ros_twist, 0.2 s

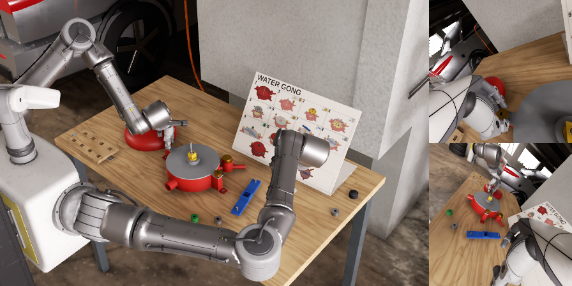R 613 -402 174, 0 1 -100, 39 92 1, 24, tips 15 23 122, 17 78 124, 7 47 80, -11 44 72. L 617 96 82, 0 0 -100, -73 -68 0, 19, tips 16 -33 133, 26 -67 135, 7 -69 135, -11 -44 67. Base. Camera -378 -1061 1273, 57 54 -62, 66 -75 -3

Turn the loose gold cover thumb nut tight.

right_twist: {linear: {x: -0.001, y: 0.002, z: 0.001}, angular: {x: 0.00, y: 0.00, z: 0.00}}
right_gripper: {position: 0.024}
right_thumb: {thumb_x: 0.000, thumb_y: 0.000, thumb_z: 0.000}
right_index: {index_x: 0.000, index_y: 0.000, index_z: 0.000}
right_middle: {middle_x: 0.000, middle_y: 0.000, middle_z: 0.000}
right_ring: {ring_x: 0.000, ring_y: 0.000, ring_z: 0.000}
left_twist: {linear: {x: -0.005, y: 0.003, z: 0.000}, angular: {x: -0.01, y: -0.02, z: -2.05}}
left_gripper: {position: 0.004}
left_thumb: {thumb_x: 0.001, thumb_y: -0.016, thumb_z: -0.006}
left_index: {index_x: 0.002, index_y: 0.006, index_z: 0.001}
left_middle: {middle_x: 0.000, middle_y: 0.006, middle_z: -0.006}
left_ring: {ring_x: 0.000, ring_y: -0.005, ring_z: -0.008}
cmd_vel: {linear: {x: 0.000, y: 0.000}, angular: {z: 0.00}}
